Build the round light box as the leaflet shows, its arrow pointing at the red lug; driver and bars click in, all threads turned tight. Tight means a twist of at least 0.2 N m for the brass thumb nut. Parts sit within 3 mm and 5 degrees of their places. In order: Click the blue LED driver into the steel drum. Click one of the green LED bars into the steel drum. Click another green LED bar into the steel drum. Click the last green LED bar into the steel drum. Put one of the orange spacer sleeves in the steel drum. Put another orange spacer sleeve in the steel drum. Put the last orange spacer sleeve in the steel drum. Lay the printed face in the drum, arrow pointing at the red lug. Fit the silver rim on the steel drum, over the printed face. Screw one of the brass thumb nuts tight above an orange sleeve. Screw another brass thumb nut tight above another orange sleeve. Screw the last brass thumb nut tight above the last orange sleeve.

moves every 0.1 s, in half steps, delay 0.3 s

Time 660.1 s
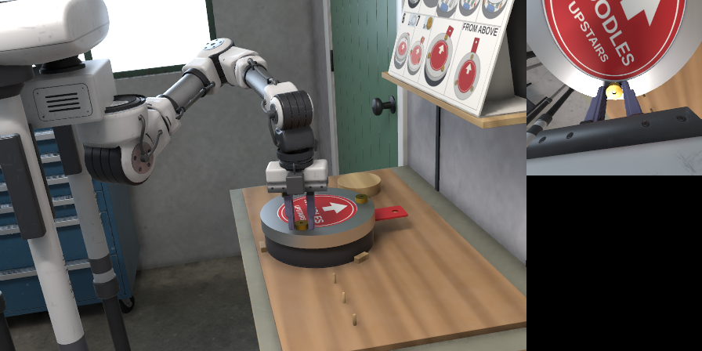C521 R508621491500600500598500483026e471549573

R500500500500594500500e507530508
R500500500500616500500
R500500500500620500500e508536507
R500500500500620500500
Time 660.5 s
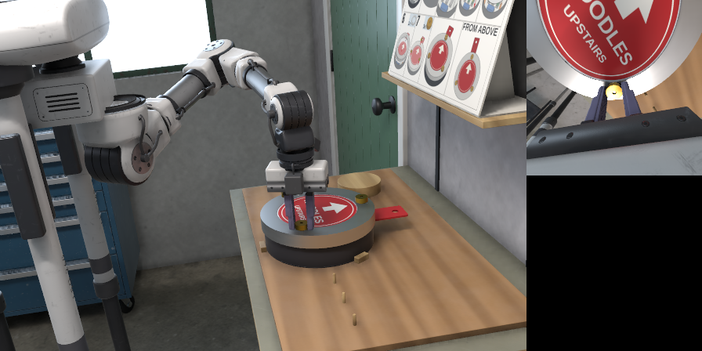C521 R508621491500600500595500468025e472551573

R500500500500620500500
R500500500500620500500e507534504
R500500500500620500500
R500500500500620500500e506528501
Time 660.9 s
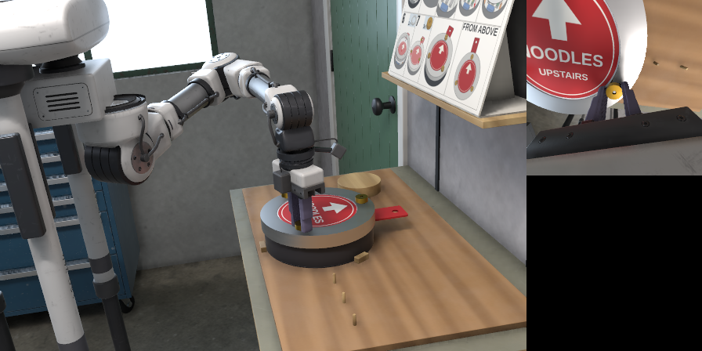C521 R508621491500600500537500407025e474559575

R500500500500620500500
R500500500500620500500
R500500500500620500500e504524500
R499500502500620500500
